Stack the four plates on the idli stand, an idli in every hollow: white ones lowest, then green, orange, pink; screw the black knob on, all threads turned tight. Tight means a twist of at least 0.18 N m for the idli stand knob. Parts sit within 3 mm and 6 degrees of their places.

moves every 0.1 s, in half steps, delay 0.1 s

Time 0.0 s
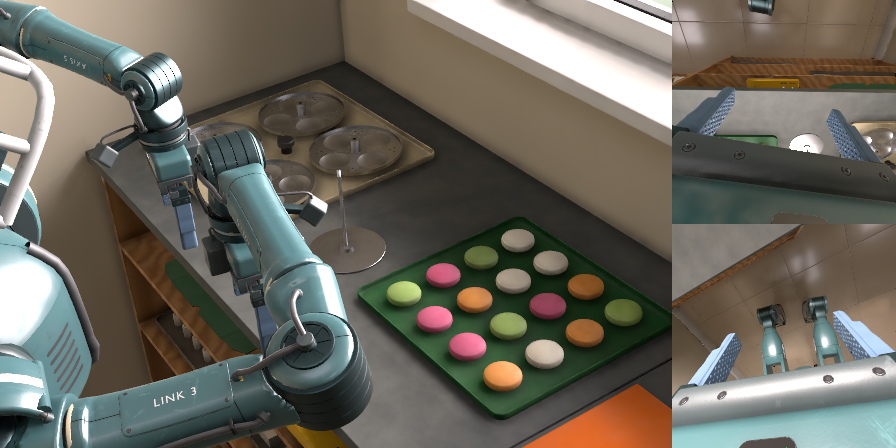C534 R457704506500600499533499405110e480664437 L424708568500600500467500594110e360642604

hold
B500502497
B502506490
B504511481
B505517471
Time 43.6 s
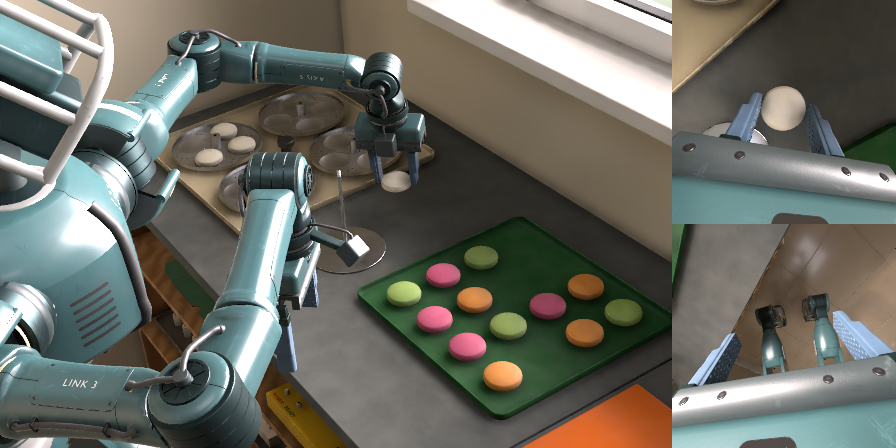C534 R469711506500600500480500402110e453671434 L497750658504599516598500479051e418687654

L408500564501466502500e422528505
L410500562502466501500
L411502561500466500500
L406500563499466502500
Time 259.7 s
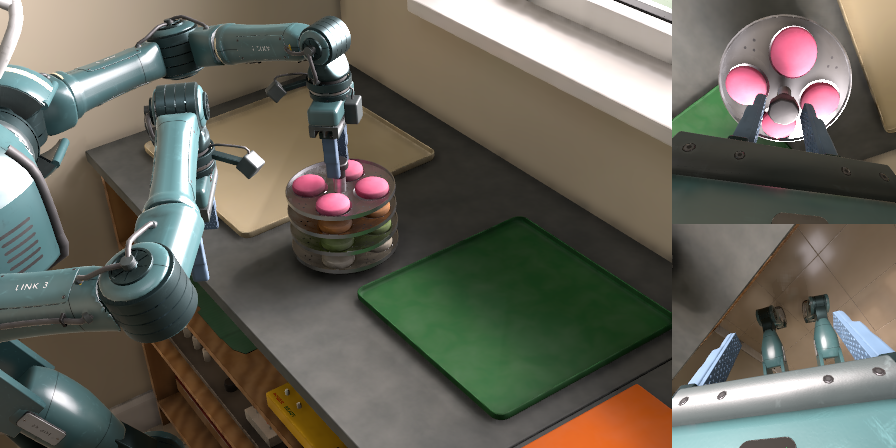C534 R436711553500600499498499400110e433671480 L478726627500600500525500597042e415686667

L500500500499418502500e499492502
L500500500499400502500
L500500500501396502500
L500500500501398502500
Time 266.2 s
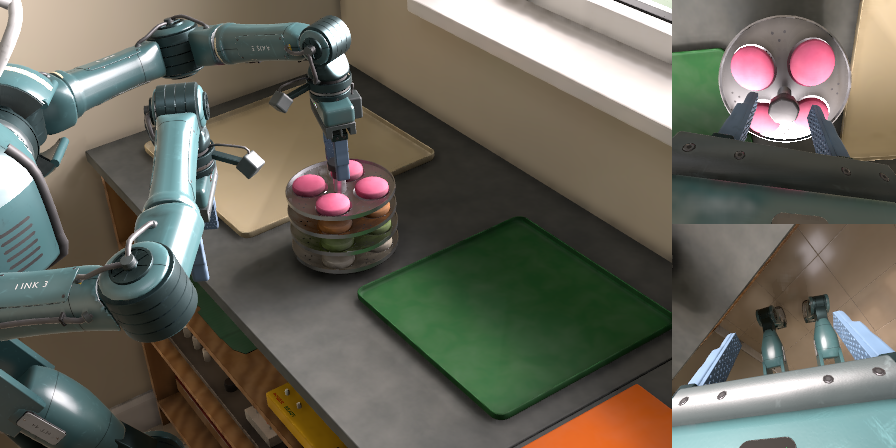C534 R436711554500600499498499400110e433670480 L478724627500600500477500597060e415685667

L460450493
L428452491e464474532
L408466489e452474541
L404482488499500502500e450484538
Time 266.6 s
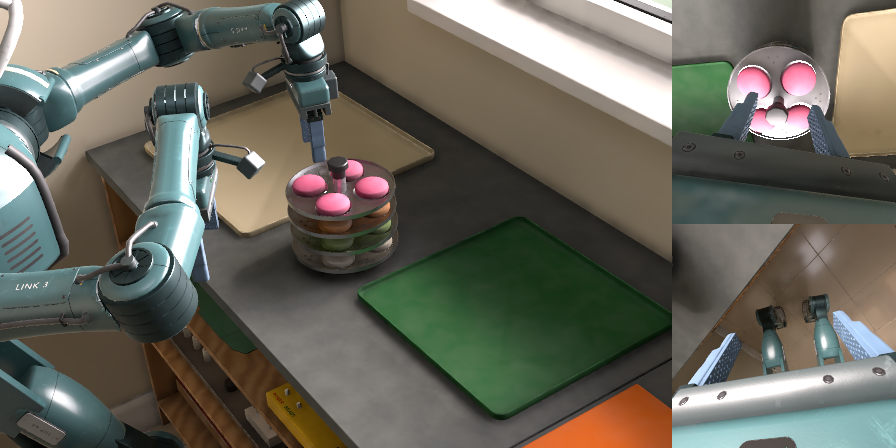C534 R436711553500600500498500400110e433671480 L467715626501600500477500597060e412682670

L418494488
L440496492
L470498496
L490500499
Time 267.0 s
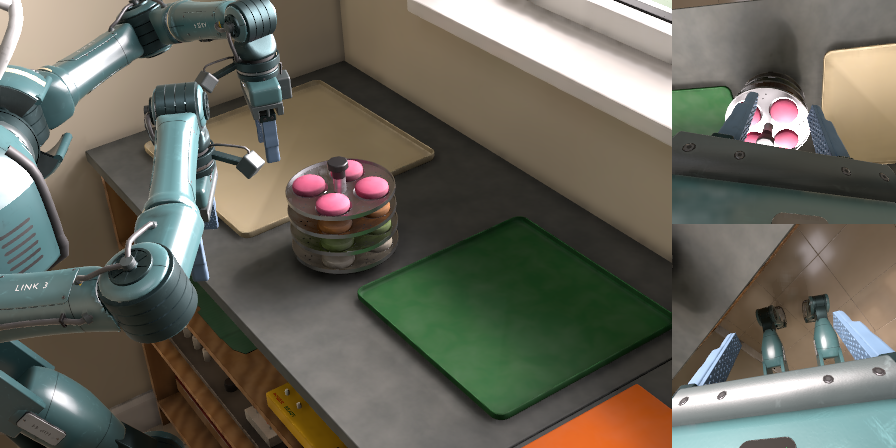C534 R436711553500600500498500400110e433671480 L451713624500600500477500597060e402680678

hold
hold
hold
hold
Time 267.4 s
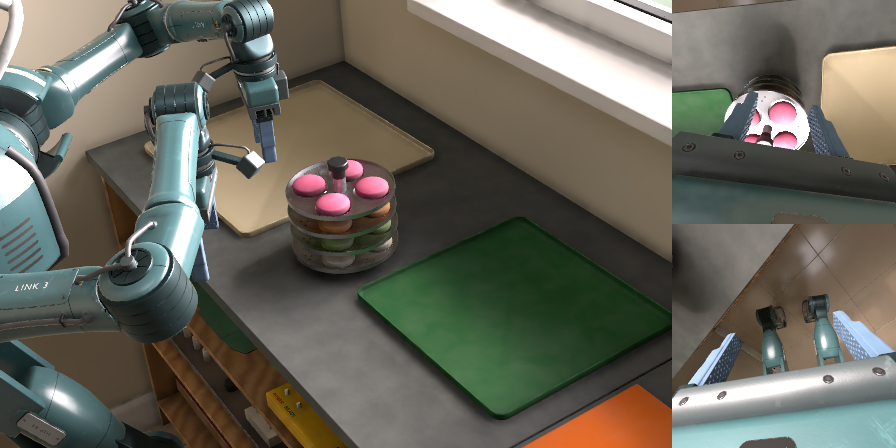C534 R436711553500600500498499400110e433671480 L451713624500600499477501597060e402680678

hold
hold
hold
hold
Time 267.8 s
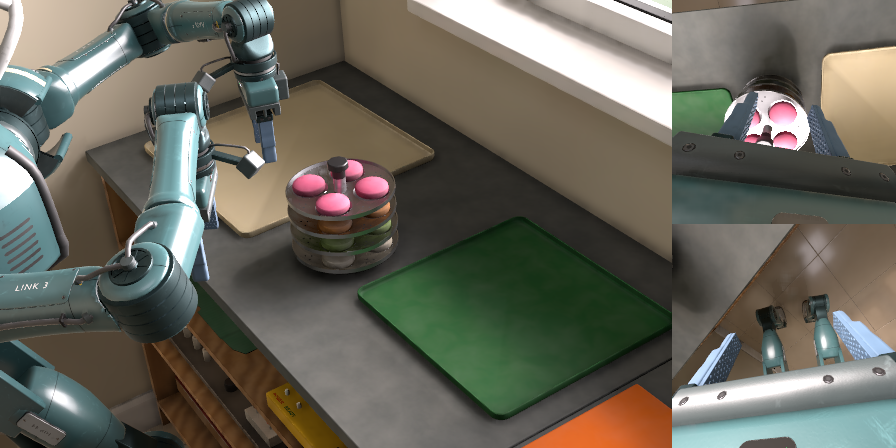C534 R436711553500600499498499400110e433671480 L451713624500600499477500597060e402680678

done
